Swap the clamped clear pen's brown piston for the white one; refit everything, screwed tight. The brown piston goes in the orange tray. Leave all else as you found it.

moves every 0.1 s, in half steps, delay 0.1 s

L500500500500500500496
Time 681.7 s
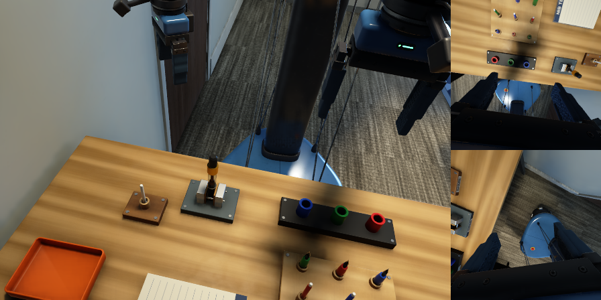C547 R478599406499600498459502591094e524566468 L552567333497600496403498523094e594536398

R504502499498496501500 L501506508
R511504494494492502492 L503516520500504500488
R521506488491486503500 L504532537502506499500
R533510484487478505486 L509548554502508499490
R541512485483474506500 L513556567501512497500
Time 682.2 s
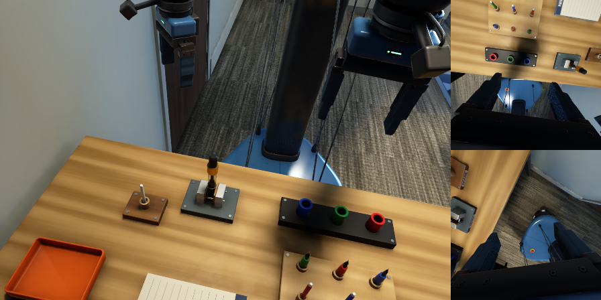C547 R482601404498600493451505587094e526565470 L553573338497600497404498526075e596540402

R547514488481472507479 L516562575501512497491
R550516493482470509500 L518562581502512499500
R552516498481470511494 L520560582502512499492
R554514504481470511500 L522558581502510499500
R558514509481470511495 L525556582501510497493
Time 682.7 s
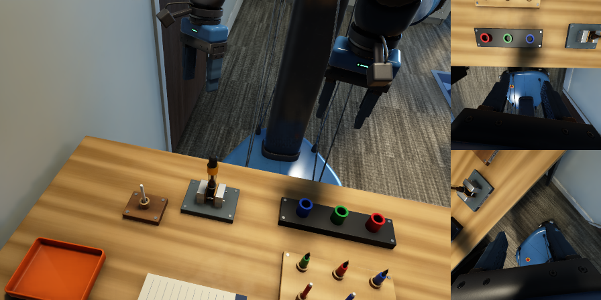C547 R495605401494596475428513568067e533563485 L558590360498600498407499537055e604554419

R557514512483472512500 L527554584501510497500
R554512515485474512500 L528552586502510499494
R543510514488480508500 L529546581502508499500
R530506513492488507500 L528542573502508499500
R517504507495492504500 L521532554502506499500
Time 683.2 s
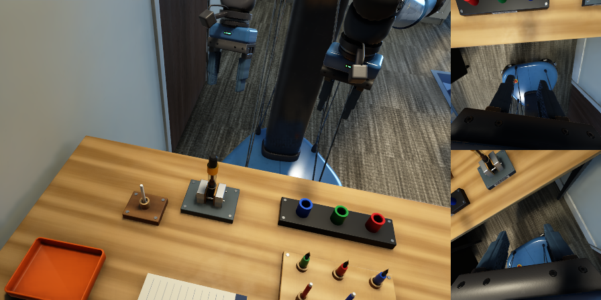C547 R509608405492591460413513548062e533557505 L565604383500600499411500545042e617563439

R507502502498496501497 L513522536502504499500
R499500498500500500497 L507512519502502499500
R499500498500502500497 L503504508502500499497
L501500502500500500497
hold
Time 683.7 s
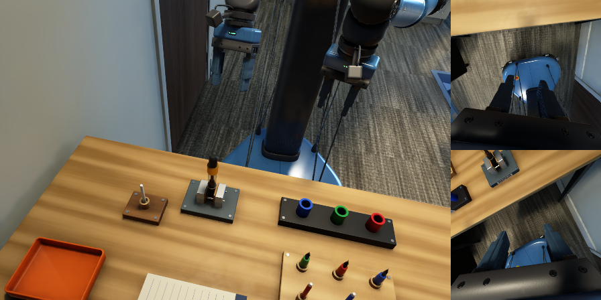C547 R511609405491590458412512546059e532555508 L568608390500600500412500548042e623565446

hold
hold
hold
R500498500 L499498498
R500488500e504488501 L499488498e499488498
R500470500e504470501 L500472500e499470498
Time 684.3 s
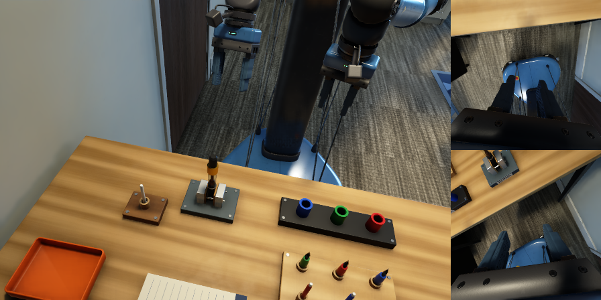C547 R511609405491590458412512546059e532555508 L568608390500600500412500548039e623565446

R500458500e502458499 L500458500e500458500
R501456502e502456499 L501456502e500456500
R500462500e502460499 L501462502e500460500
R500476500e502472499 L500476500e500472500
hold
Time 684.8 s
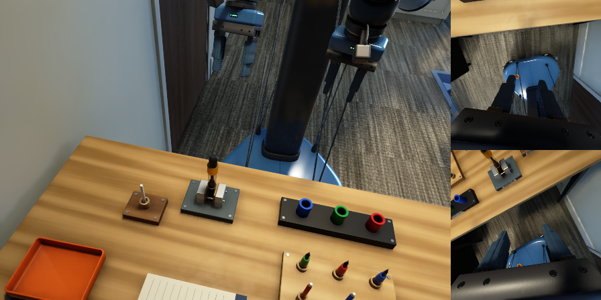C547 R511598405491591458412512546059e532545508 L568598390500600500412500548039e623555446

R500498500 L500498500
hold
hold
hold
B501500499
B504498497
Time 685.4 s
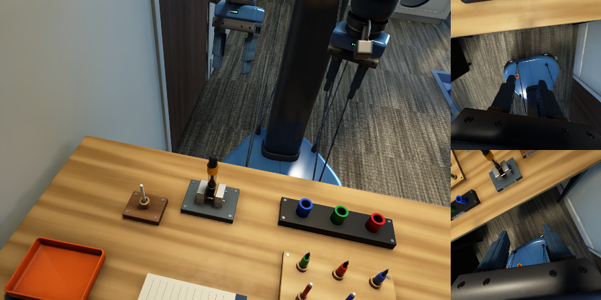C547 R511597405491591458412512546059e532544508 L568597390500600500412500548039e623553446

B510496493
B517493488
B522490484
L495502493502500499500 B527488481
B531486478
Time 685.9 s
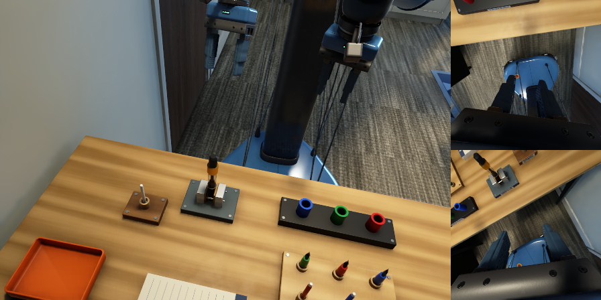C547 R505597402489590459414512549059e529544504 L562597385500600499414500551039e618553439

B535485475
B537484473
B538483471
B539482471
L500500500 B539482471
